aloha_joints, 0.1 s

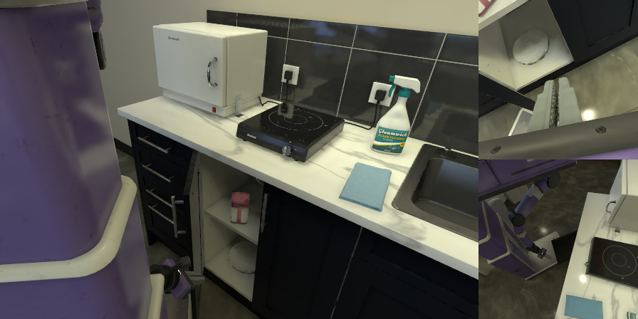R joints -12 -72 13 72 46 35 25, 66 -298 583, 48 -52 -71, -82 -54 -16, 6. Torso joints 429. Camera -555 -326 1398, 85 -12 -51, -12 -99 4
[-0.215, -1.264, 0.228, 1.258, 0.811, 0.617, 0.439, 0.05, 0.429]

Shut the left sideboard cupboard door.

[-0.055, -1.245, 0.249, 1.368, 0.893, 0.517, 0.334, 0.07, 0.431]
